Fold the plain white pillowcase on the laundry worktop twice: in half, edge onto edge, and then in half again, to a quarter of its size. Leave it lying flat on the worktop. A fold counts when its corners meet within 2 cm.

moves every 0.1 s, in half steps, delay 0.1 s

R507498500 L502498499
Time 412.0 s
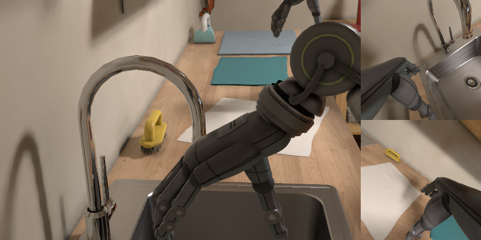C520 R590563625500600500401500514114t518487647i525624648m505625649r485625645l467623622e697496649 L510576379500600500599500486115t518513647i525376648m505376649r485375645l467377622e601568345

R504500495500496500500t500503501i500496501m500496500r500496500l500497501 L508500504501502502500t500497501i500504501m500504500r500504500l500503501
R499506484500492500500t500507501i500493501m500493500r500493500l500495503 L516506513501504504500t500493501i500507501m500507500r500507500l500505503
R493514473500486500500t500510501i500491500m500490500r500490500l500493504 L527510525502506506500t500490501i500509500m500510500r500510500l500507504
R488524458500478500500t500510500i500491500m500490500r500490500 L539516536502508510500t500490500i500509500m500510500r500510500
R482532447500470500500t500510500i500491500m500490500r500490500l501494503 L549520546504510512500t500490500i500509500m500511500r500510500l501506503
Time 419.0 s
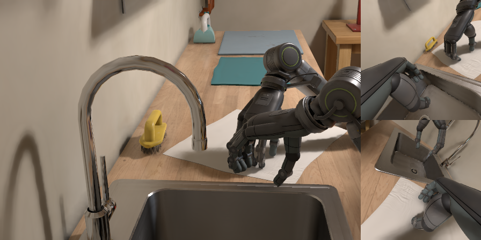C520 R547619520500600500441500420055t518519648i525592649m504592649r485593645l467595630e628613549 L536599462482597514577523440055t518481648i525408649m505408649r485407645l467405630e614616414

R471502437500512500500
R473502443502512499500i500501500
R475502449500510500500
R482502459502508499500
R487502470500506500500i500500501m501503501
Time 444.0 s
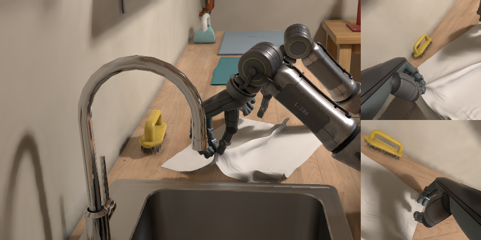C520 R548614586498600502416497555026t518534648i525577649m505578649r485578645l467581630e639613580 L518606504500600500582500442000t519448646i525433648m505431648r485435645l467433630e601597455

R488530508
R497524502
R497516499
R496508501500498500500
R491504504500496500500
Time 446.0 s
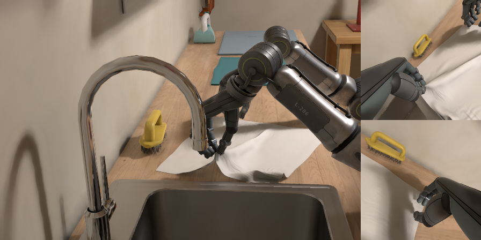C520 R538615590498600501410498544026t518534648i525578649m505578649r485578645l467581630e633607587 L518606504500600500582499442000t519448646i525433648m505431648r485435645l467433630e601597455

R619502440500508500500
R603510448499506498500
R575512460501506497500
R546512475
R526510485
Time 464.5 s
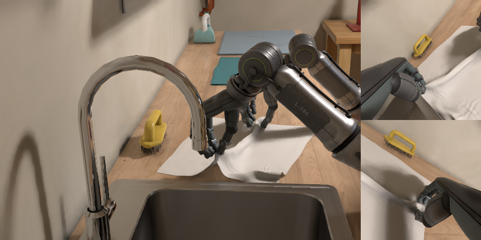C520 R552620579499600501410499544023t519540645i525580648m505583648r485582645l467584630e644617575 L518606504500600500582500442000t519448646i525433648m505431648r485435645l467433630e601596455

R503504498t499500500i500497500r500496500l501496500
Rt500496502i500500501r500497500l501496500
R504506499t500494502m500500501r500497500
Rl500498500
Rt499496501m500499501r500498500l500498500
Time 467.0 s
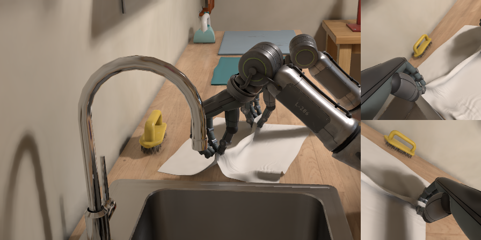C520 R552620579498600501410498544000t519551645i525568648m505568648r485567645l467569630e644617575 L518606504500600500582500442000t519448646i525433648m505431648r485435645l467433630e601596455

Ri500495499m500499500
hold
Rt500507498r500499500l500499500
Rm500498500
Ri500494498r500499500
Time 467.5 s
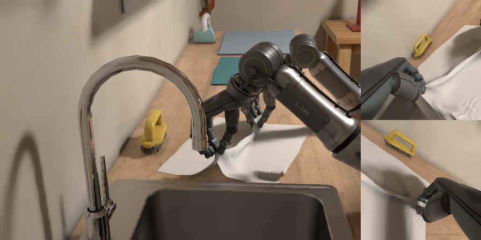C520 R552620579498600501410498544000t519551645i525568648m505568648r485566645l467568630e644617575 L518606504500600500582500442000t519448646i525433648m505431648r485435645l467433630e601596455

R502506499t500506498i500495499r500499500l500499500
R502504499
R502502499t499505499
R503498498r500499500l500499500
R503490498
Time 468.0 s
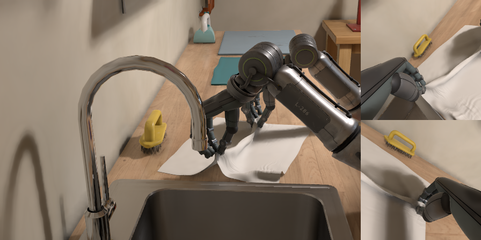C520 R552620579499600501410498544000t519551646i525567649m505566648r485565645l467567630e644617575 L518606504500600500582500442000t519448646i525433648m505431648r485435645l467433630e601596455

R503476498501500502500r500499500l500499500
R502456496m500499500r500499500
R502436496501500504500
R501430494502500503500
R502436496502500503500r500499500l500499500
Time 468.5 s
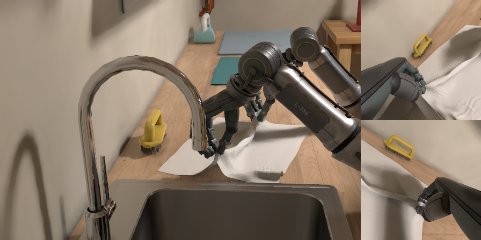C520 R552613578498600501410497544000t519551646i525568649m505566648r485563645l467566630e641616576 L518606504500600500582500442000t519448646i525433648m505431648r485435645l467433630e601596455

R502450496
hold
hold
R501492497
hold
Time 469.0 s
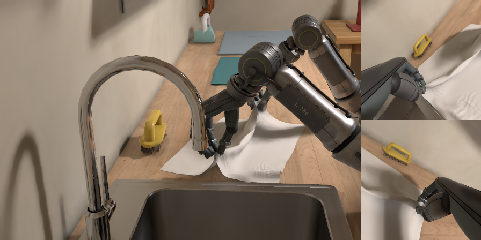C520 R552606578496600502410496544000t519551646i525568649m505566648r485562645l467565630e637613578 L518606504500600500582499442000t519448646i525433648m505431648r485435645l467433630e601596455

hold
hold
R505488497502498503500 L504488495501498502500
R507478495503498508500 L505478494503496501500
R510462493506498513500 L509460492506492501500
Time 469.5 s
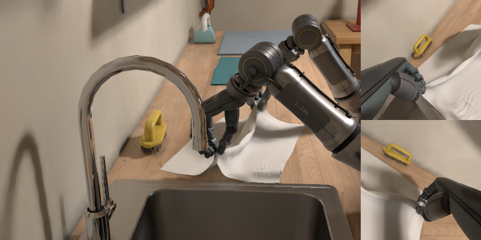C520 R552605578496600502410495544000t519551646i525568649m505566648r485562645l467565630e637612578 L518606504500600500582500443000t519448646i525433648m505431648r485435645l467433630e601597455

R513448491508496519500 L512444489507488503500
R515434487512496524500 L515428487509484503500
R519426485512494528500 L520418484509482503500
R523422484512494528500 L525414480509482503500
R526420482512494528500 L527414476509484503500
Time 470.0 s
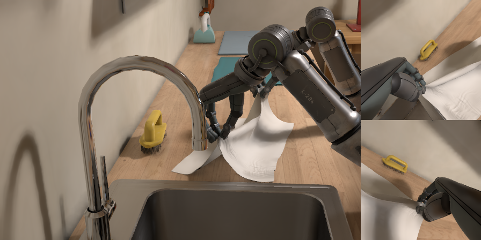C520 R553595577482598508411480541000t519551646i525568649m505566648r485562645l467565630e637613577 L520594503498600505587504450000t519448646i525433648m505431648r485435645l467433630e600595455

R530422479513496525500 L532416473508486504500
R530424477512496524500 L536418471508486504500
R527432476509496520500 L536426471507488503500
R525442480507496517500 L532436473506490501500
R520456484505498511500 L525452480503492501500
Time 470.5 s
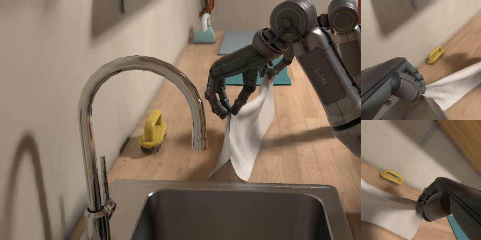C520 R558580573466593515414463536000t519551646i525568649m505566648r485562645l467565630e636614574 L526578498495599511591509459000t519448646i525433648m505431648r485435645l467433630e598593456

R514470488503498508500 L519466485503494501500
R509482492
hold
R505494497501500502500
R503496498 L503496498
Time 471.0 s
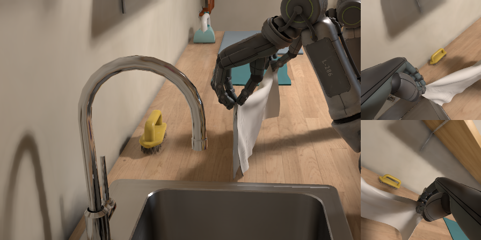C520 R560575572461591516416458534000t519551646i525568649m505566648r485562645l467565630e634613572 L528573496494599512592510463000t519448646i525433648m505431648r485435645l467433630e596592456

hold
hold
hold
hold
hold
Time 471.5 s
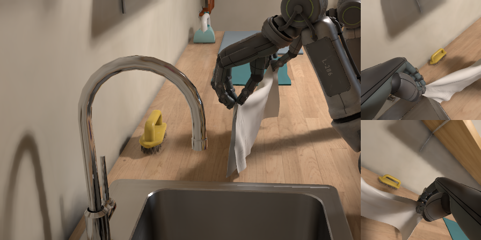C520 R560575572461591516416458534000t519551646i525568649m505566648r485562645l467565630e635613572 L528573496494599512592510463000t519448646i525433648m505431648r485435645l467433630e596592456

hold
hold
hold
hold
hold
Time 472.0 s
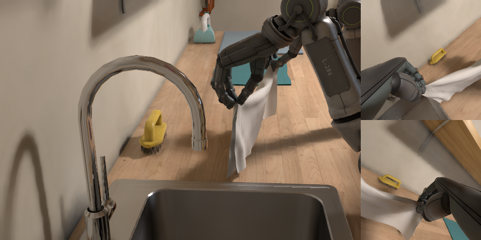C520 R560575572461591516416458534000t519551646i525568649m505566648r485562645l467565630e635613572 L528573496494599512592510462000t519448646i525433648m505431648r485435645l467433630e596592456

hold
hold
hold
hold
hold
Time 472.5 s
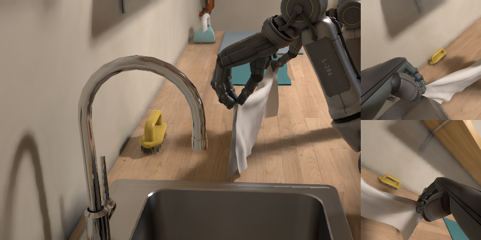C520 R560575572461591516416458534000t519551646i525568649m505566648r485562645l467565630e635613572 L528573496494599512592510462000t519448646i525433648m505431648r485435645l467433630e596592456

hold
hold
hold
hold
hold
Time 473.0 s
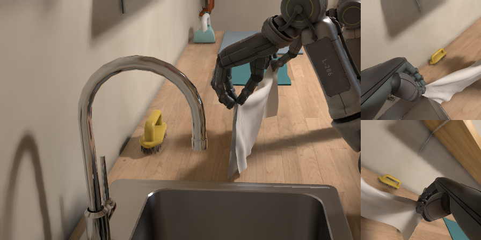C520 R560575572461591516416458534000t519551646i525568649m505566648r485562645l467565630e635613572 L528573496494599512592510462000t519448646i525433648m505431648r485435645l467433630e596592456

hold
hold
R496494501 L496496501
R486490505 L486492505499500503500
R474486511499502498500 L472486512502502506500
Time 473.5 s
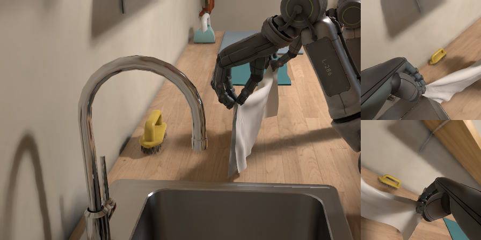C520 R559575572461591516416458534000t519551646i525568649m505566648r485562645l467565630e635613572 L528573496494599512592510462000t519448646i525433648m505431648r485435645l467433630e596592456

R461482517 L456482518501502509500
R447480525 L442482525502502510500
R437480529499502498500 L430482529502502513500
R430482532499502498500 L423486534504502517500
R426486534498504497500 L420488536504502519500
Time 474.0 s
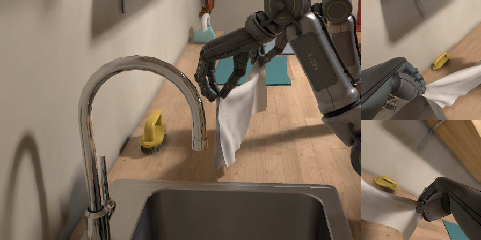C520 R550572576462591516416459535000t519551646i525568649m505566648r485562645l467565630e630608579 L518570501489599512591515461000t519448646i525433648m505431648r485435645l467433630e592588455

R425488535498504497500 L420492536505502521500
R423492534498504497500 L420494536505502521500
R425494535499504498500 L419496537505502521500
R423496534501504497500 L419498537505502521500
R425498535501504497500 L417502535504502519500
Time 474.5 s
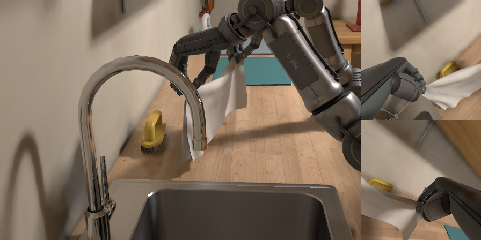C520 R535571584466593515415463538000t519551646i525568649m505566648r485562645l467565630e623600586 L501569509477596515588527460000t519448646i525433648m505431648r485435645l467433630e588583455

R425500535 L417502535504502519500
R425504535499504498500 L417506535505502518500r500501500
R426506534 L420508536505502518500
R433506530499502498500 L430508532506500515500
R444506524499502498500 L442508525505500514500
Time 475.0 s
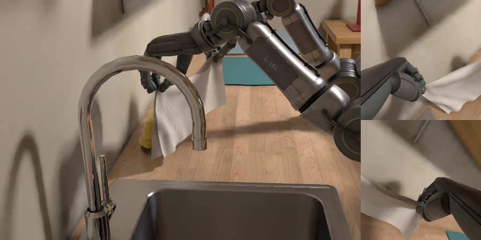C520 R520572591468594515415465540000t519551646i525568649m505566648r485562645l467565630e617593588 L484570516467593517583537459000t519448646i525433648m505432648r485436645l467433630e584577456

R461502517 L458504517504500512500
R475500510 L472502509
R488498504 L486500505
L494498502
R499498498
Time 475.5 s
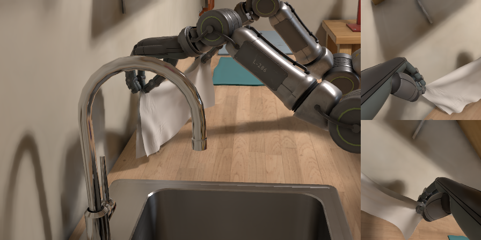C520 R513573594469594515415466541000t519551646i525568649m505566648r485562645l467565630e614589589 L477571520462590519581543460000t519448646i525433648m505432648r485436645l467433630e582573456

L502498499501500502500
hold
hold
hold
hold
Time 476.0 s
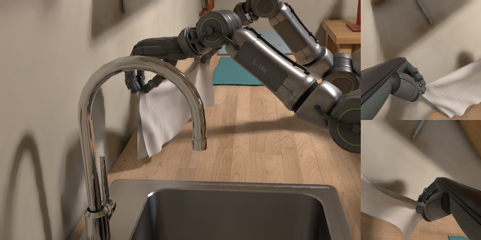C520 R513573594469594515415466541000t519551646i525568649m505566648r485562645l467565630e614589589 L476572520461590519581543460000t519448646i525433648m505432648r485436645l467433630e582573456

R503496498
hold
R503494498
hold
hold
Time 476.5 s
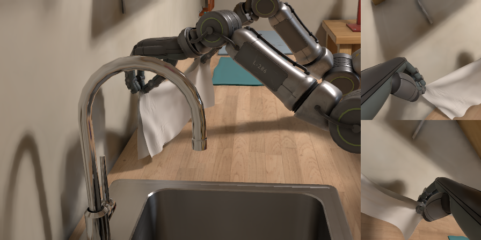C520 R513573594469594515415466541000t519551646i525568649m505566648r485562645l467565630e614589589 L476572520461590519581543460000t519448646i525433648m505432648r485436645l467433630e582573456

hold
hold
hold
hold
hold
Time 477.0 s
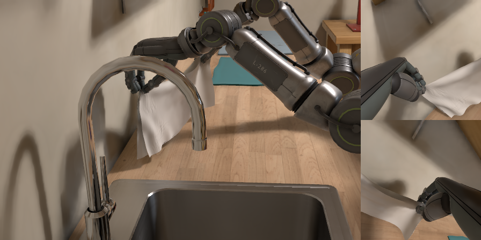C520 R513573594469594515415466541000t519551646i525568649m505566648r485562645l467565630e614589589 L476572520461590519581543460000t519448646i525433648m505432648r485436645l467433630e582573456

hold
hold
hold
hold
hold
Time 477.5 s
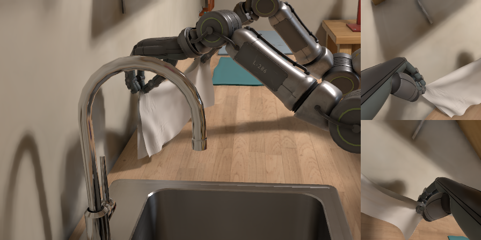C520 R513573594469594515415466541000t519551646i525568649m505566648r485562645l467565630e614589589 L476572520461590519581543460000t519448646i525433648m505432648r485436645l467433630e582573456

R513506494 L510506493501500497500
R522518490 L519516489498500494500
R536532482 L534532482498502490500
R549542476 L546542475497502485500
R563548468 L560550468498502480500
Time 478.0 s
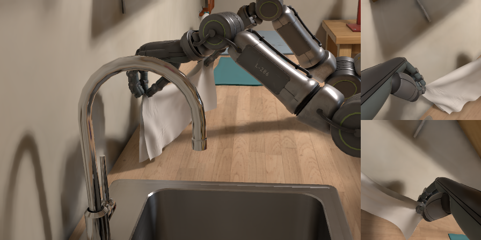C520 R516576593469594515416466541000t519551646i525568649m505566648r485562645l467565630e616592588 L479575519464591518582540460000t519448646i525433648m505432648r485436645l467433630e583574456

R574550463 L570550461497502475500
R584546459 L578546458495504472500
R587544457 L582544457494504470500
R589544456 L584546456494504470500
R587550457 L582550457495502472500
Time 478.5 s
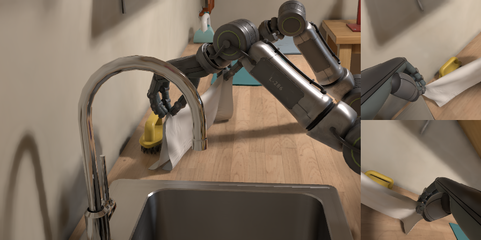C520 R530586586469594515416465541000t519551646i525568649m505566648r485562645l467565630e626604583 L493584511480596517587526457000t519448646i525433648m505432648r485436645l467433630e588583453

R582554457 L581556459496502473500
R579560460 L578562461497502475500
R574566463 L571570463497502478500
R567572466 L565578467498500480500
R560580471 L557586470497500482500
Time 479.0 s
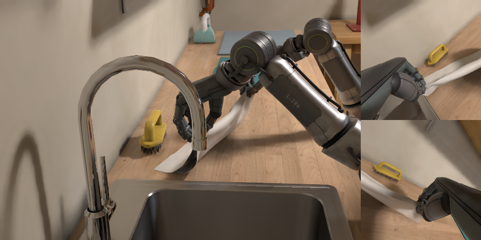C520 R546597579469594515416465541000t519551646i525568649m505566648r485562645l467565630e641617571 L509596504495599515589511456000t519448646i525433648m505432648r485436645l467433630e594593451

R552584474 L549590473497500485500
R546580478 L543584475498500490500
R540570480 L537574479499500491500
R530554484 L530558484
R523540487 L524542488
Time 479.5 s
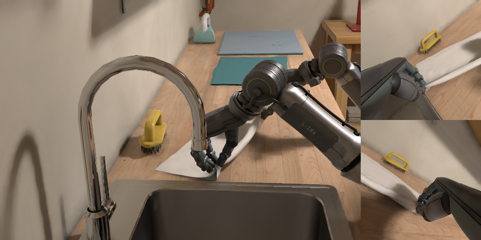C520 R555612574469594515416466541000t519551646i525568649m505566648r485562645l467565630e657626558 L518613499504599513590503456000t519448646i525433648m505432648r485436645l467433630e604602449

R514524493 L514526493499500498500
hold
hold
hold
hold
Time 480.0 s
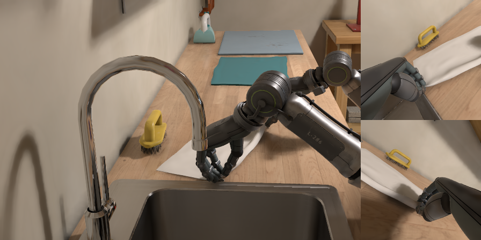C520 R557617573469594515416466541000t519551646i525568649m505566648r485562645l467565630e663628554 L520617498505599513590501456000t519448645i525434648m505432648r485436645l467433630e608605449

hold
R507498495
R513498494
R516500491
R518498490
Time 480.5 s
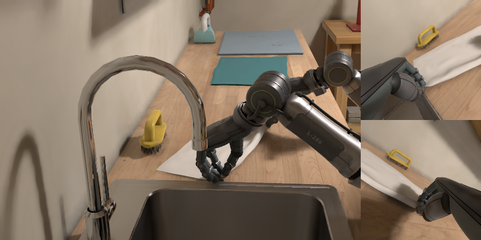C520 R558617573469594515415466541000t519551646i525568649m505566648r485562645l467565630e663628553 L520617498505599513590501456000t519447645i525434648m505432648r485436645l467433630e608605449

R513498491
R512498492
hold
hold
hold
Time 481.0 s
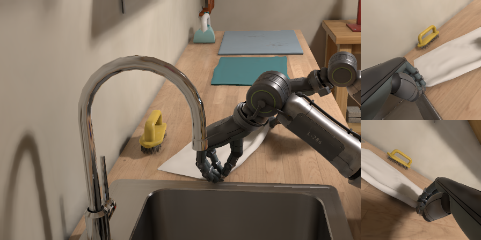C520 R560617572469594515416466541000t519551646i525568649m505566648r485562645l467565630e665629551 L520617498505599513590501456000t519447645i525434648m505432648r485436645l467433630e608605449

hold
hold
R502498499
R502500499
hold
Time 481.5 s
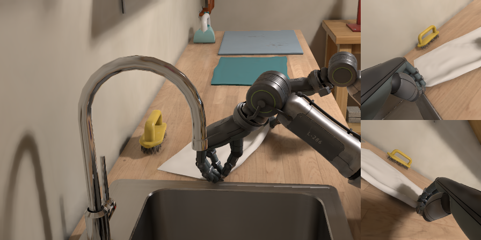C520 R560617572469594515416466541000t519551646i525568649m505566648r485562645l467565630e665629551 L520617498505599513590501456000t519447645i525434648m505432648r485436645l467433630e608605449

hold
R502498499
hold
hold
R502496499t500501499i500497499m500502500r500503501l500503501 L503496498t500501500i500499500m500498500r500497500l500498500
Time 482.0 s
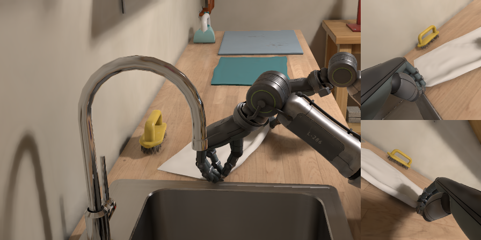C520 R560617572469594515416466541000t519551646i525568649m505566648r485562645l467565630e666629551 L520617498505599513590501456000t519447645i525434648m505432648r485436645l467433630e608605449

R502494499t499487502i500509501m500513502r499515502l497514502 Lt499515503i500488502m499488502r499486501l499488501
R503492498t499471503i500522501m500522502r499528501l499522501 L503494498t499530503i500483502m500479502r500479501l499478501
R503490498t499468502i500522501m500524501r500522500l500525499 L503492498t499532502i500476501m500483501r500478500l500479501
R505488497i500517499m500516499r501510498l502518498 L505492497t500521500i500482500m500485500l501486500
R505488497t500490499m500508499r501508499l502510499 L505490497r500490499l501490499
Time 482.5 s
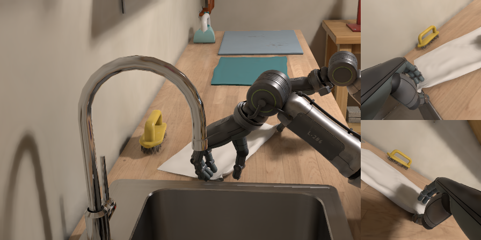C520 R560616572469594515416466541049t518523649i525589650m505590650r485588646l466591631e665629551 L520617498505599513590501456049t518478648i525412650m505412649r485412645l466410631e608605449

R505488497t500495500 L507490495
R505484497t500499500 L506488498
R507478495 L506482498
R507470495 L504472499
R499456496 L505456507
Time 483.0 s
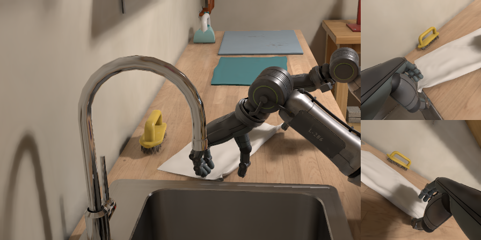C520 R561614571469594515416466541060t517516648i525595649m505595649r485595645l467597630e664628551 L521615498505599513590501456061t518483648i525405649m505405649r485405645l467402630e607605449

R489444495500498500500 L506444515500504500500
R481450496501486497500 L508448522501516502500
R472462498499474496500 L507462524499532503500
R466474500500462493500 L509476523501544504500
R460480501499458491500 L508482526501550504500
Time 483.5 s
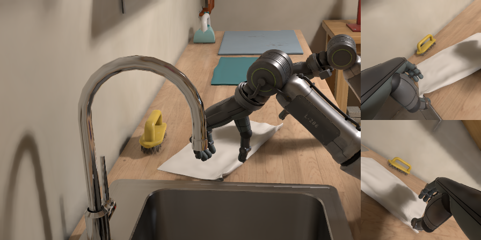C520 R558606571469594513412467534060t517516648i525595649m505595649r485595645l467597630e656626557 L522606501505599512585502448061t518483648i525405649m505405649r485405645l467402630e604601450

R454484500499456491500 L509484528501550504500
R450486501499454491500 L511486529501550504500
R447486500500454493500 L512486531501550504500
R445488502498454494500 L513486533501552504500
R445486502498454494500 L514486534501552504500
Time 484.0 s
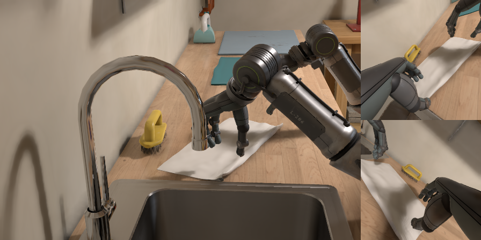C520 R548603571473596505404473507060t517516648i525595649m505595649r485595645l467597630e648618579 L523604507506599510563504422061t518483648i525405649m505405649r485405645l467402630e598597448

R444488500497454492500 L514488534501552504500
R444488497497454492500 L514490534501552504500
R447490493497454492500 L514492534501552504500
R449494489500456493500 L515494536501550504500
R451496485500456493500 L519496538499550506500
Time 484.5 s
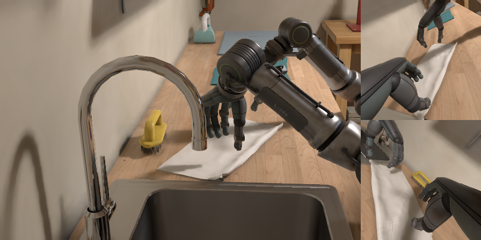C520 R538602570479598496405478477060t517517648i525595649m505595649r485595645l467597630e639608593 L525602514506600507532505405061t518483648i525405649m505405649r485405645l467402630e592591449

R453500481503456491500 L524500542499550506500
R452502477505456489500 L526502545499552506500
R456506472508454490500 L529506548498552504500
R457508469508454490500 L529508548496552505500
R462510466509454489500 L530510547496550505500
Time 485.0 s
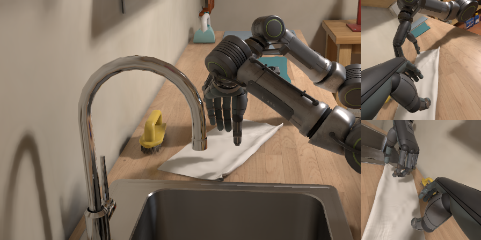C520 R528603567487599494415486449060t517517648i525595649m505595649r485595645l467597630e627599593 L530603523505600504498504400061t518483648i525405649m505405649r485405645l467402630e589584455

R463510467509456489500 L532512546496550505500
R466512468509456489500 L531512542496550505500
R466514468508456490500 L530514540496550505500
R460520467508460490500 L530520543498546504500
R454526466507466493500 L531528549499540503500
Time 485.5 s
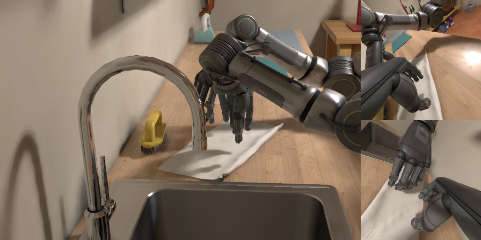C520 R521606561497600497433495426060t517517648i525595649m505595649r485595645l467597630e614591587 L535606532502600500464500407061t518483648i525405649m505405649r485405645l467402630e587576463

R457528469507472495500 L528530544501532502500
R462526477505478497500 L522528536501524502500
R478516486 L515516521501516502500
R490508492 L510508510
hold
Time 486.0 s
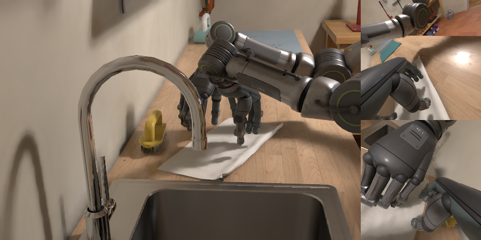C520 R514611557501600500447500415060t517517648i525595649m505595649r485595645l467597630e604583579 L539612539501600499447500415061t518483648i525405649m505405649r485405645l467402630e587568470

hold
hold
hold
hold
L504498495
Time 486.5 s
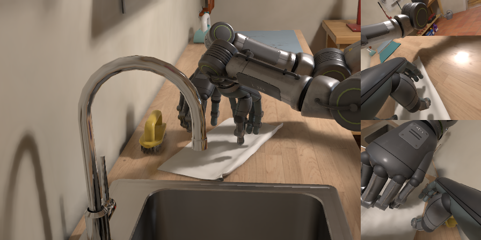C520 R513612557500600500447500415060t517517648i525595649m505595649r485595645l467597630e603583579 L539612540501600500447500415061t518483648i525405649m505405649r485405645l467402630e587568470

hold
hold
L504496495
hold
hold
